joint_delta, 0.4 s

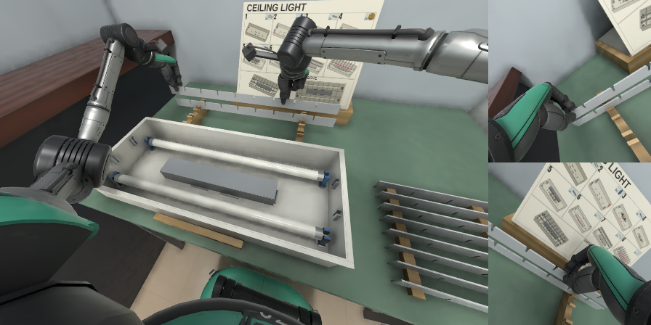R joints 112 5 -104 67 67 -64 71, 659 67 125, 8 0 -100, 100 1 8, 0, tips 16 41 123, 23 53 124, 6 52 125, -10 42 57, -22 42 52. L joints 61 44 -10 69 45 -77 -7, 658 474 127, 7 1 -100, -100 -2 -7, 0, tips 15 -41 124, 24 -51 126, 7 -52 125, -10 -42 56, -22 -42 51. Torso joints 200. Base. Head 18 42. Camera 156 26 421, 58 23 -78, 30 -95 -6

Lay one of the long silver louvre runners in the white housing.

R560584513760484403647500t506539476i496482490m498479487r500500500l501499501 L261613670756591433581500t506459474i493524488m497518488r500500500l500500500 B500500500 E499500
